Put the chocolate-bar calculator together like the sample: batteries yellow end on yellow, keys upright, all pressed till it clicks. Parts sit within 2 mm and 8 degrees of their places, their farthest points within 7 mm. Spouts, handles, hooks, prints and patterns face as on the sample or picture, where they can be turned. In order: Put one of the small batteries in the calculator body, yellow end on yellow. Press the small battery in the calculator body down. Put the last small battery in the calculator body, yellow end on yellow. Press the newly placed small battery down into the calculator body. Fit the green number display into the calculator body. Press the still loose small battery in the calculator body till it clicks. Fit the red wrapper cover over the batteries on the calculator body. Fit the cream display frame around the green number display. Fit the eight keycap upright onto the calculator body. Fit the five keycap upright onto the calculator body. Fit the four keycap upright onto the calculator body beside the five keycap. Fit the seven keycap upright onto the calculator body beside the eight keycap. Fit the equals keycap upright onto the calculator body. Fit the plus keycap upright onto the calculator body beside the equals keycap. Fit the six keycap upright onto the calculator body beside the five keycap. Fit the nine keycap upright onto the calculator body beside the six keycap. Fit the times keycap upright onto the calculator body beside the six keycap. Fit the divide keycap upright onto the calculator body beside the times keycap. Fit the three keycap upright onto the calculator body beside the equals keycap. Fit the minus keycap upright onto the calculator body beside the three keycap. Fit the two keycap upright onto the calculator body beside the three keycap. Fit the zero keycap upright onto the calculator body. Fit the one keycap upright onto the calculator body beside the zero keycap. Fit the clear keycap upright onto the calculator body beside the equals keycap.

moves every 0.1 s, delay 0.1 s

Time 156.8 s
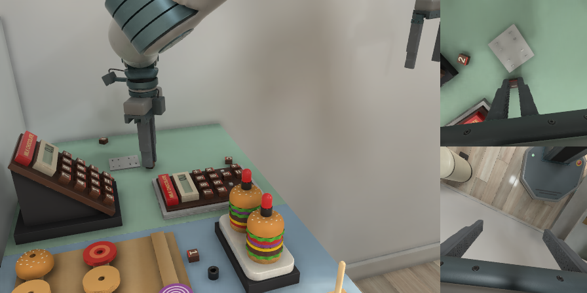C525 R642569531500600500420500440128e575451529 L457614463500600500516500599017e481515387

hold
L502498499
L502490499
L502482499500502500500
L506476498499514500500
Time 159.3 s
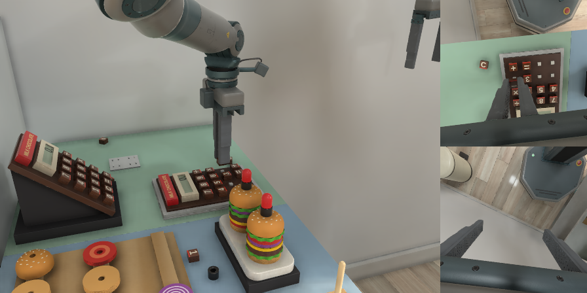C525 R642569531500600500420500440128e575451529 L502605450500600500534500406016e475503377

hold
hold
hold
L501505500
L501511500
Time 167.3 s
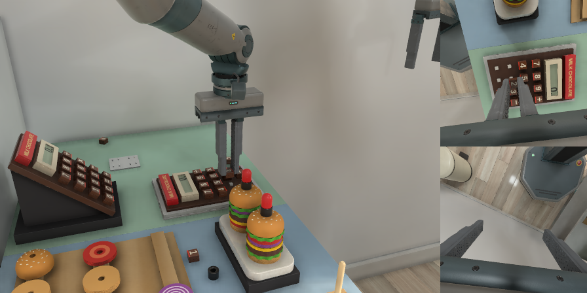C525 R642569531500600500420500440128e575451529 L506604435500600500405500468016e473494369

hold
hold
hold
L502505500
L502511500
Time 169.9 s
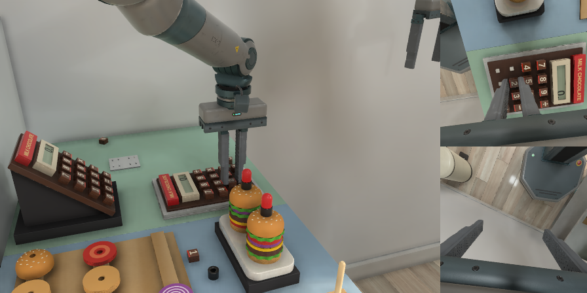C525 R642569530500600500420500440128e575451529 L507609435500600501405500469020e474497371

L478468518505491502500
L463472530508487503500
L452478539510484504500
L445485544510483505500
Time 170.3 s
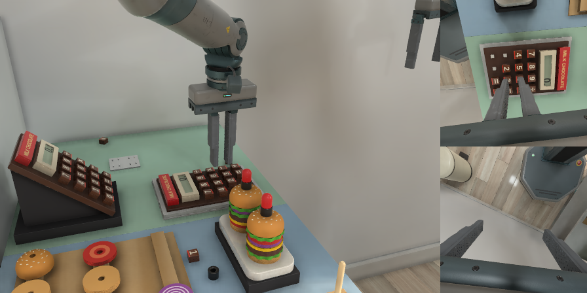C525 R642569530500600500420500440128e575451529 L499600441497600506408500460020e473492369

L441489546510482505500
L440493547510482506500e496501516
L439494547510482507500e496503519
L439495547510482508500
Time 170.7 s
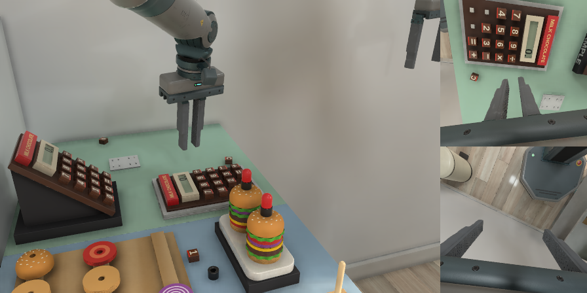C525 R642569531500600500420500440128e575451529 L480597455490598515418500443020e472490371

L439496547510482508500
L438497546510482509500
L438498546509482509500
L439499545508482509500
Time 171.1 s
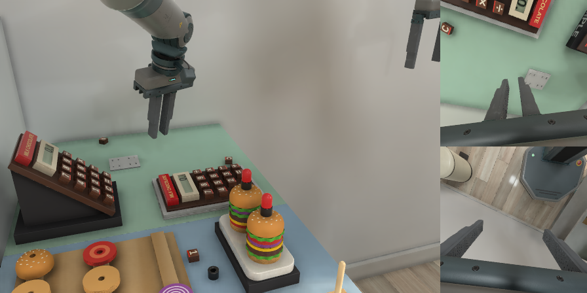C525 R642569531500600500420500440128e575451529 L460596469478595521431500428020e471493378

L439500545508482510500
L439502545507482510500
L439503544507482511500
L439507543506482511500
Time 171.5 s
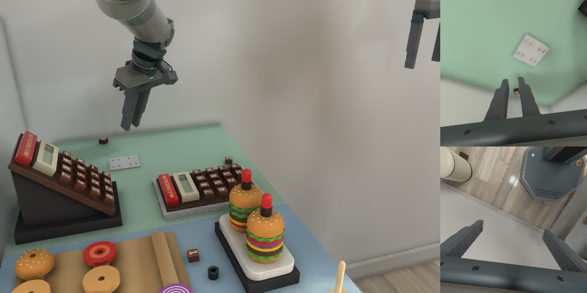C525 R642569531500600500420500440128e575451529 L440597483465591523446500416020e471498389

L442511541506482511500
L452516534505484510500
L465519525504487509500
L479515514
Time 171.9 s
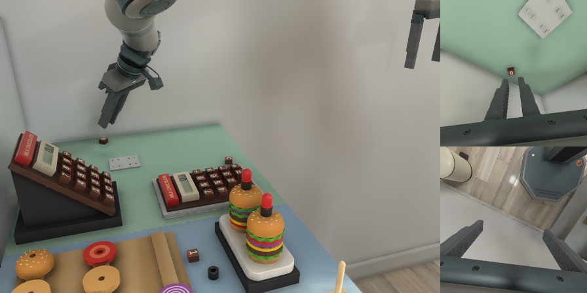C525 R642569531500600500420500440128e575451529 L422601495451585520463501407020e474506405

L491509506501496504500
hold
hold
L501499499
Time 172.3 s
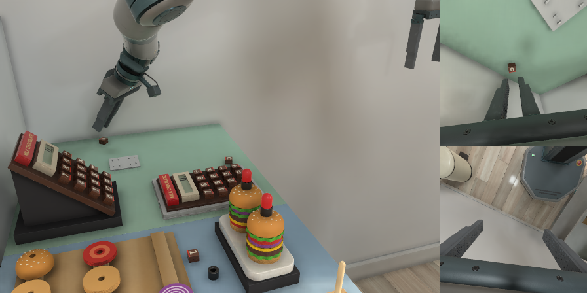C525 R642569530500600500420500440128e575451528 L418604498447583519467500405020e477510413

hold
L501500500500500501508
L502504500
L502509500
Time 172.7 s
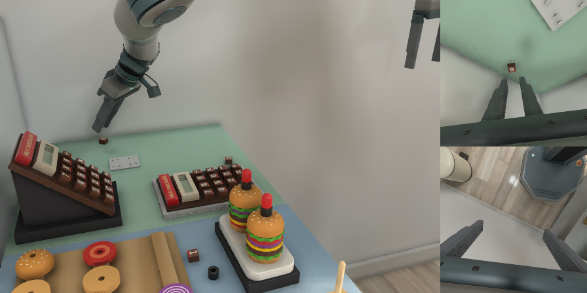C525 R642569531500600500420500440128e575451529 L417605498447582519467500405028e477510413

L502512500
L502515500
L502518500
L502519500
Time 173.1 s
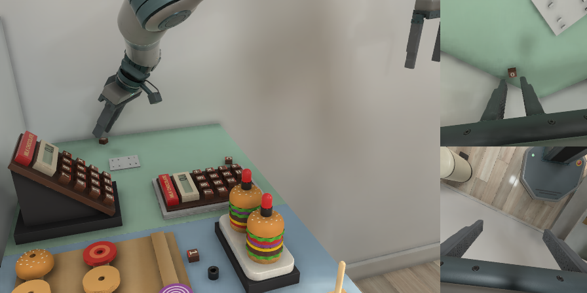C525 R642569530500600500420500440128e575451529 L418609498446582519467500405028e479512414

L502514500
L502507500
hold
hold
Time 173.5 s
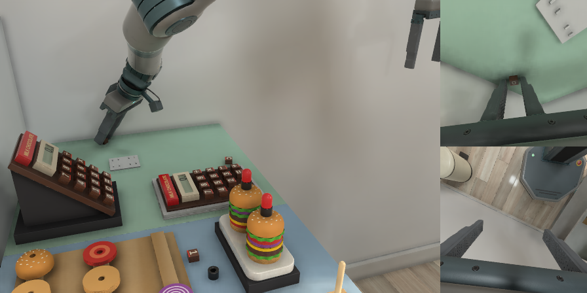C525 R642569531500600500420500440128e575451529 L418614498446582519467500405028e481514417

hold
L501499499500500500471
hold
hold
hold
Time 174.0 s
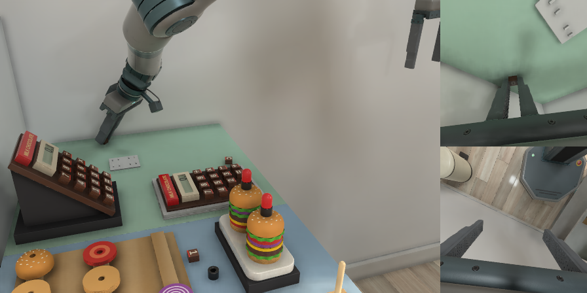C525 R642569531500600500420500440128e575451528 L418614498446582519467500405017e481514417

L501497500
L501490500
L502481498500498501500
L508472492500487501500
L517468483500473500500
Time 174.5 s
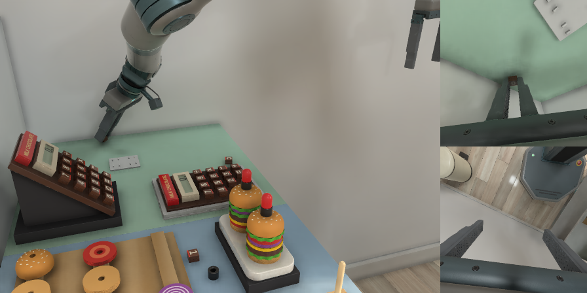C525 R642569531500600500420500440128e575451528 L418611498446582518468500405017e480513416

L528469473500459500500
L537474463499450500500
L545480458499446500500e507504519
L550484455499444500500e508504521
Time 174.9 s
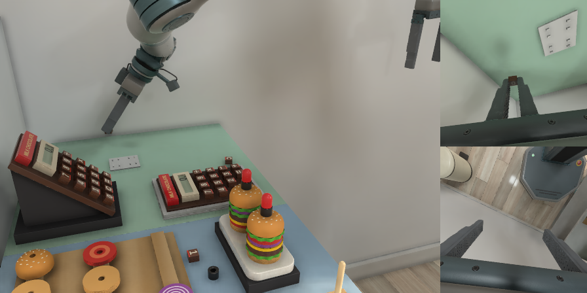C525 R642569530500600500420500440128e575451529 L426602490444582495510500400017e480513415

L553488453499443501500e506500522
L555490453499443501500e504497521
L556492454499443500500e502497517
L557493455499443500500e500496511
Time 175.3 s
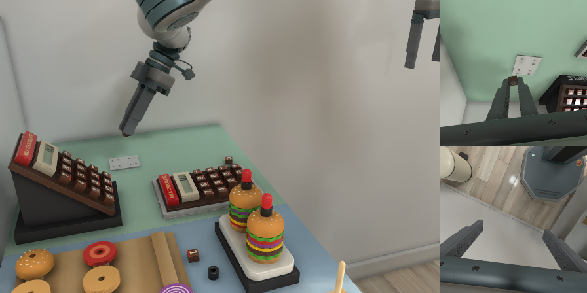C525 R642569531500600500420500440128e575451528 L442599476456582464565501424017e481513420

L558495456499442499500e500500502
L559496457499442500500e497497495
L559496459499442500500e492491488
L560496460499443500500e488488479
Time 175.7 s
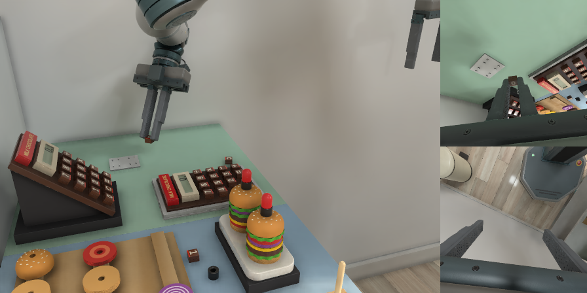C525 R642569531500600500420500440128e575451528 L460598463485583446597501475017e480512421

L560497462500443499500e489493467
L560497463500442499500
L560498464500442499500
L559498466500442499500
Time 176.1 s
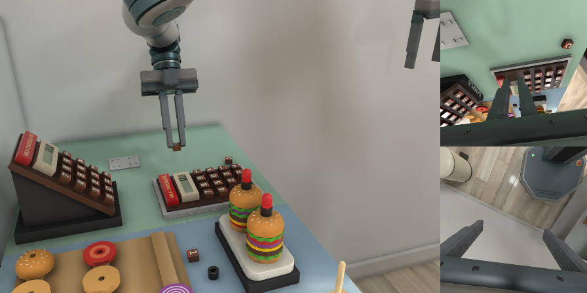C525 R642569531500600500420500440128e575451528 L478597451519583447594501535017e477510411

L558499467500442499500
L557500469500442499500
L555502470500442499500
L554503471500442499500
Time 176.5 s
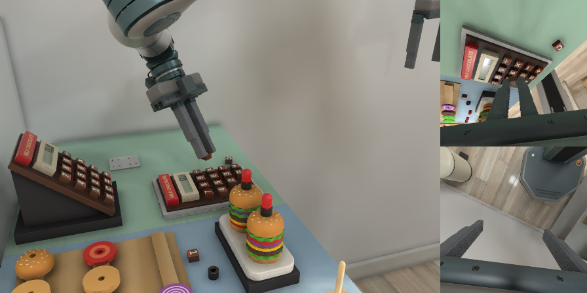C525 R642569530500600500420500440128e575451529 L496598442545583468556501583017e477510388

L552506472500442499500
L549510473501444499500
L539514478501450499500
L529517485501459499500
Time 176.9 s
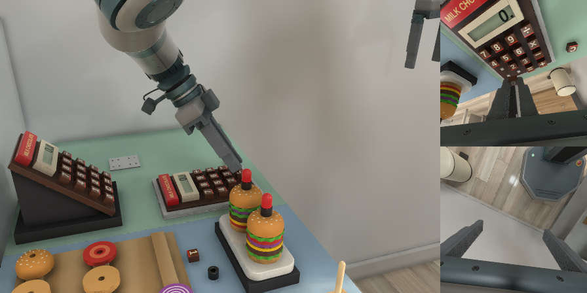C525 R642569530500600500420500440128e575451529 L512601433556583500499501600017e480503362

L516513492500473500500
L508508496500485500500
hold
L502500499
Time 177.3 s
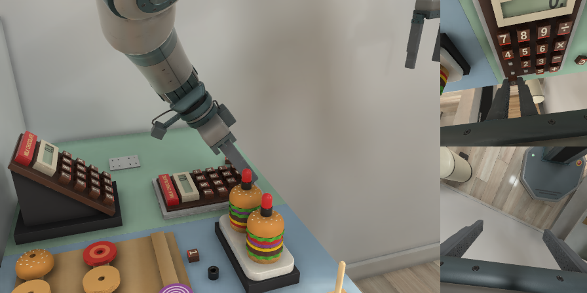C525 R642569530500600500420500440128e575451529 L517605430553583517470500595017e483498351

hold
hold
hold
hold
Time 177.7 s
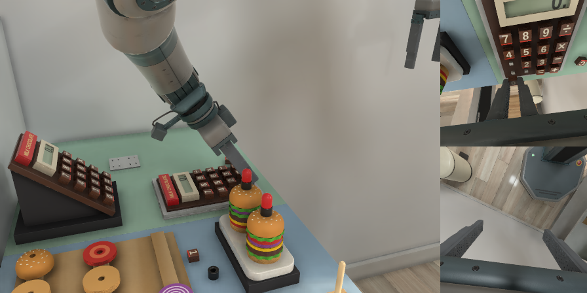C525 R642569530500600500420500440128e575451529 L517605430553583517469500595017e483498350

L502506501
L502512502
L502517502501500500500
L501519501
L501519500
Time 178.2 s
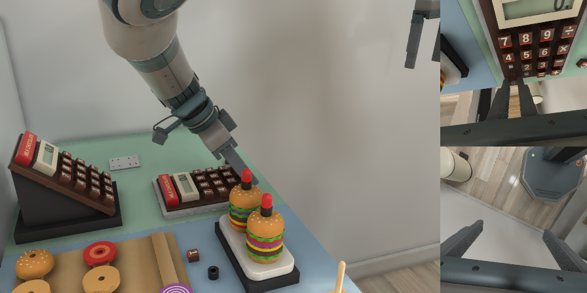C525 R642569530500600500420500440128e575451529 L517608431553583517469500595017e484500351

L501517499500500500500
L501509499
L501502499
L501501499
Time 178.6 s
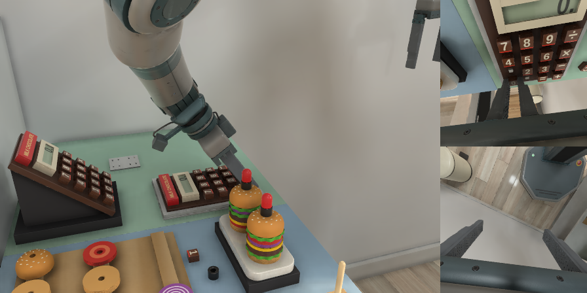C525 R643569530500600500420500440128e575451529 L517610431554582518469500595017e485502352

L501500499
hold
hold
hold
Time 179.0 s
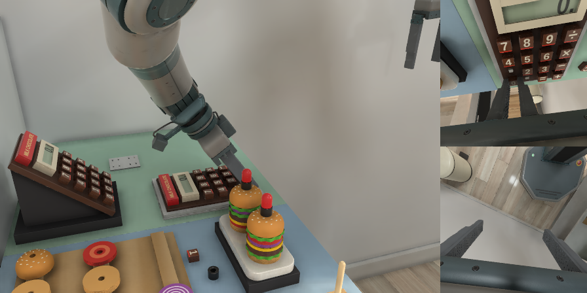C525 R642569531500600500420500440128e575451528 L517610431554582518469500595017e485502352

hold
L501500499500500501512
hold
hold
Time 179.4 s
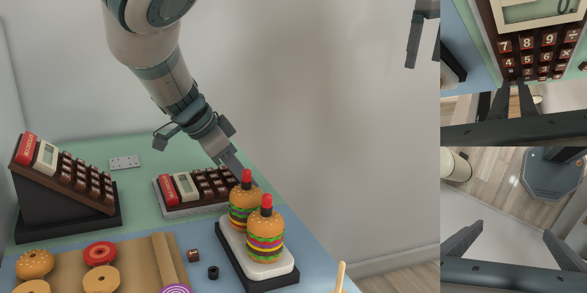C525 R642569531500600500420500440128e575451529 L517610431554582518469500595028e485502352

L501499500
L501497500
L501489500
L499480499
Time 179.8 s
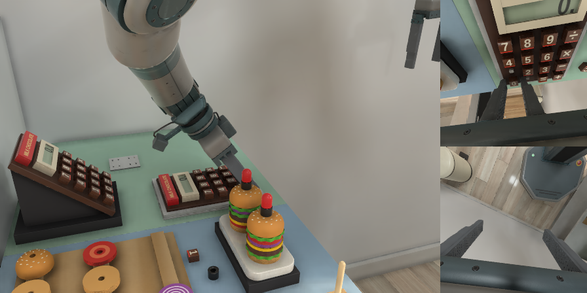C525 R642569530500600500420500440128e575451529 L517610431554583518469500595029e485502352

L487475495499500504500
L472475489497500508500
L454481482496500512500
L442489477496501515500
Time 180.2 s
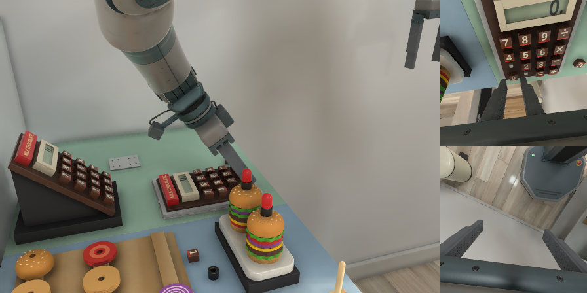C525 R642569530500600500420500440128e575451529 L514604429551584517469500595029e483496350

L436495471495501516500
L437499464495501517500
L447500453495501517500
L462501442495501517500
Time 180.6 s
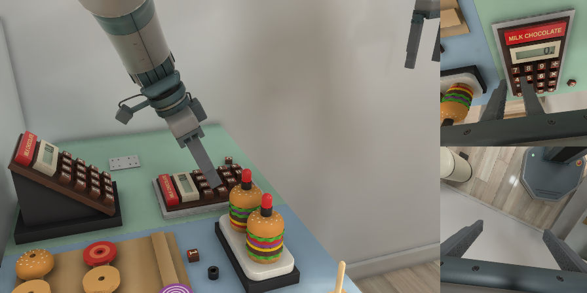C525 R642569530500600500420500440128e575451529 L495601421537592512470500595029e481486347

L481501434495501517500
L497502430495501517500
L508506430495501517500
L513511434496501516500
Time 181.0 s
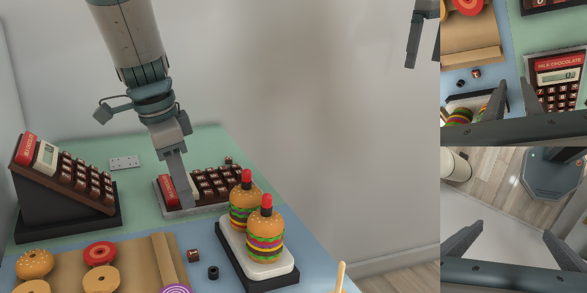C525 R642569530500600500420500440128e575451529 L486602401519598506470500596029e481473341

L513519448497501514500
L510525464497501511500
L506526481498500508500
L503523491
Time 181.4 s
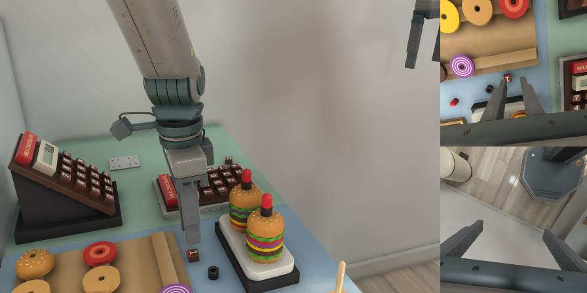C525 R642569530500600500420500441128e575451529 L490608384504600502471500596029e482468338

L501515496
hold
hold
hold
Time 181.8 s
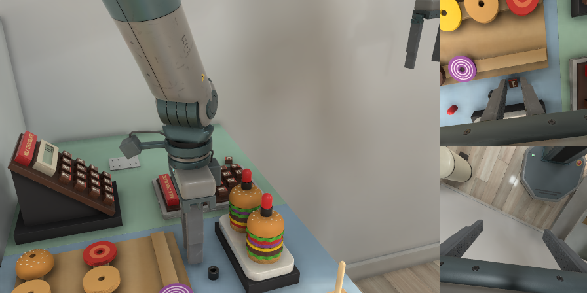C525 R642569530500600500420500440128e575451529 L490614381500600500471500596029e483473338

hold
L501499500500500500471
hold
hold
hold
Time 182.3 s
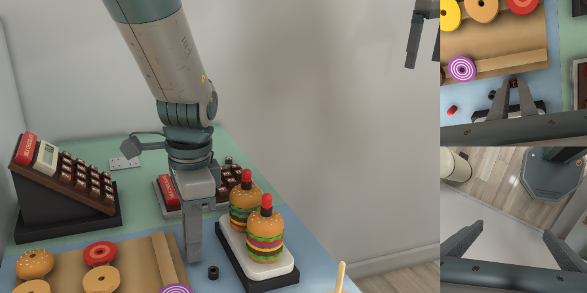C525 R642569530500600500420500440128e575451529 L490614381500600500471500596017e483473338

L502498500
L502490500
L502482500500502500500
L501476503500514500500
L501475508500527500500
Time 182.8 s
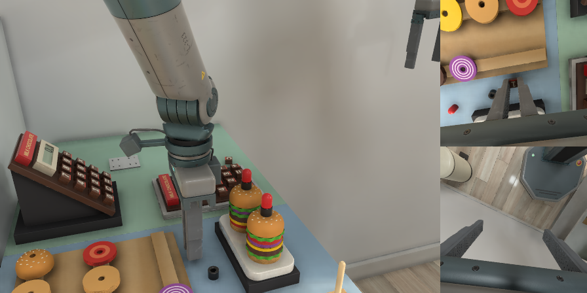C525 R642569530500600500420500440128e575451529 L490612381500600500471500596016e483472338

L500477517500540500500
L500481525500548500500
L500486531500552500500
L500491534500554500500
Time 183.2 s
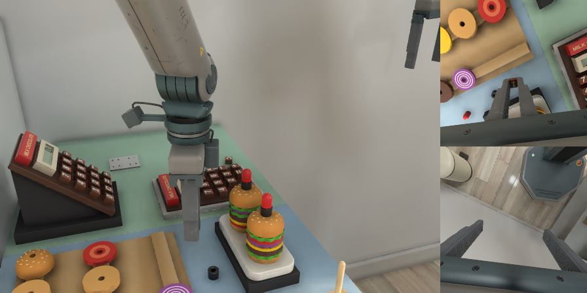C525 R642569530500600500420500440128e575451529 L490605385500600500507500600016e482467339

L500494535500555500500
L501495535500556500500
L503496536500556500500
L506496536500555500500
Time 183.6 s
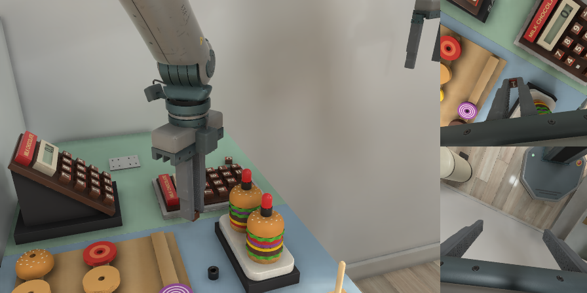C525 R642569530500600500420500440128e575451529 L489603396500600500561500579016e481472340

L510497535500555500500
L513497534500555500500
L516497532500556500500
L520497530500556500500
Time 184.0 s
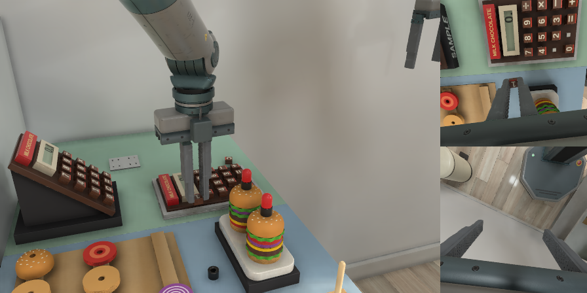C525 R642569531500600500420500440128e575451529 L491602407500600500595500531016e481480343

L523497528500555500500
L525497526500555500500
L527498525500555500500e497521519
L528499524500555500500
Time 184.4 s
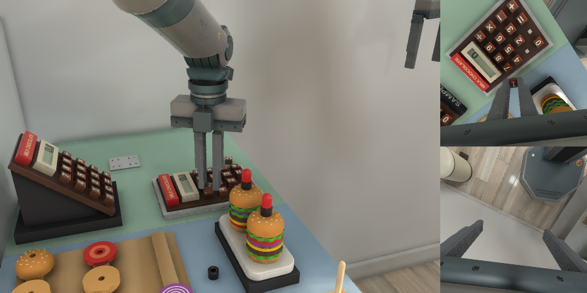C525 R642569530500600500420500440128e575451529 L497601417500600500596500471016e481488347

L528501523500555500500
L528504522500554499500
L523508517500548499500
L517511512500539500500
